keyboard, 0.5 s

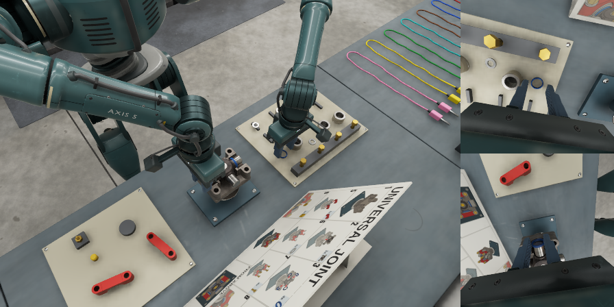R -57 592 320, 1 100 -1, -64 1 77, 26. L 152 687 472, 0 100 1, -79 0 -62, 36. Base. Camera 716, 1 83 55, 100 -1 0

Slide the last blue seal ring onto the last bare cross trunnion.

R> d6 w5 x4 L> f13
